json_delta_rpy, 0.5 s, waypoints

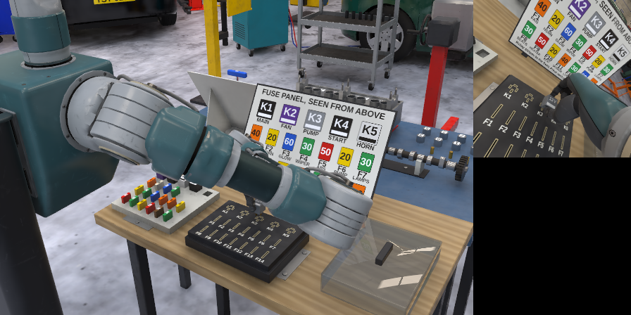R 474 -96 942, 0 1 -100, 100 0 0, 12, tips 15 29 124, 15 66 125, 6 45 63, -10 42 56, -22 42 51. Base. Camera -364 -674 1610, 70 53 -47, 59 -81 -4

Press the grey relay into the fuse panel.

{"arm": {"position": {"x": -0.6, "y": -2.0, "z": -4.5}, "rotation": {"roll": -0.1, "pitch": 0.1, "yaw": 0.0}, "grip": 0.00, "thumb": {"thumb_x": 1.2, "thumb_y": 12.9, "thumb_z": -3.4}, "index": {"index_x": 2.3, "index_y": -11.9, "index_z": -3.5}, "middle": {"middle_x": 0.0, "middle_y": 0.0, "middle_z": -0.1}, "ring": {"ring_x": -0.1, "ring_y": 0.3, "ring_z": -0.2}, "little": {"little_x": 0.5, "little_y": -0.4, "little_z": 0.2}}, "base": {"forward": -0.1, "left": 0.1, "turn_left": 0.0}}
